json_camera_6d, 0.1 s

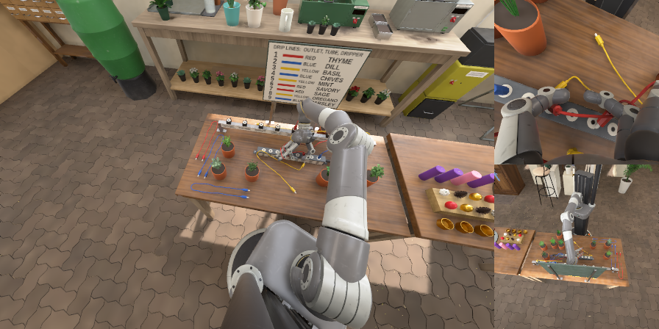R 297 -28 940, -2 94 35, -98 4 -17, 22, tips 0 -24 158, 30 131 151, 0 22 160, -30 125 157. Base. Head 35 61. Camera 857, 0 -49 -87
{"arm": {"position": [0.297, -0.028, 0.940], "rotation": [0.173, 0.351, -0.920, -0.985, 0.038, -0.171], "gripper": 0.022, "thumb": [0.000, -0.024, 0.158], "index": [0.030, 0.131, 0.151], "middle": [0.000, 0.022, 0.160], "ring": [-0.030, 0.125, 0.157]}, "base": [0.000, 0.000, 0.000], "head": [0.612, 1.061]}

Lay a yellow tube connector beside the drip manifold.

{"arm": {"position": [0.294, -0.028, 0.941], "rotation": [0.181, 0.347, -0.920, -0.983, 0.050, -0.175], "gripper": 0.022, "thumb": [0.000, -0.024, 0.158], "index": [0.030, 0.135, 0.143], "middle": [0.000, 0.021, 0.160], "ring": [-0.030, 0.124, 0.157]}, "base": [0.000, 0.000, 0.000], "head": [0.612, 1.061]}
